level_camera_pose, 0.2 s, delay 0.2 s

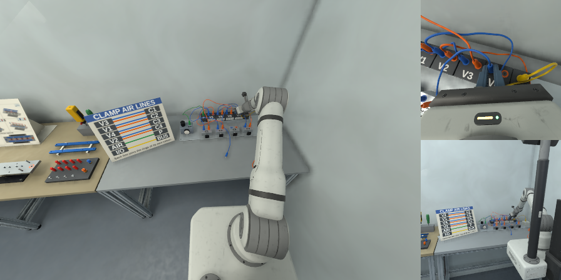R 200 668 856, -31 73 61, 89 -1 46, 12. Base. Camera 755, 0 76 65, 100 0 0
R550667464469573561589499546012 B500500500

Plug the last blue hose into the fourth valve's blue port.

R550667464469573561589499546027
